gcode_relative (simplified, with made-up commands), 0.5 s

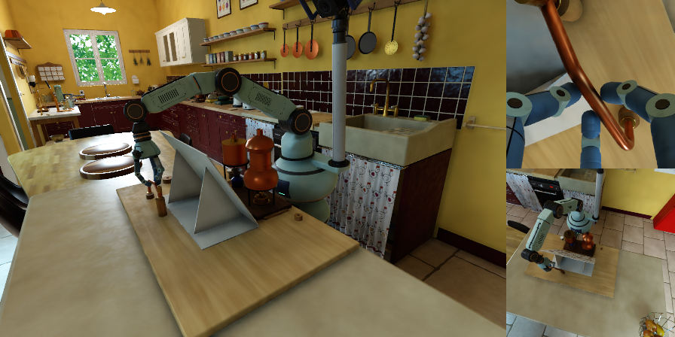R 636 -29 114, -4 19 -98, 51 -84 -19, 21, tips 0 -18 147, 16 9 147, -16 10 147. Base. Camera 815 935 477, -50 -79 -34, -84 55 -4

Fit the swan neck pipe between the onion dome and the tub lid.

G91 G1 X0.0 Y0.0 Z0.0 A0.0 B0.0 C0.0 S0.3
M100 (thumb) 0.0 7.4 -0.5
M100 (index) 0.6 -0.1 -0.6
M100 (middle) 6.6 -4.1 -0.3
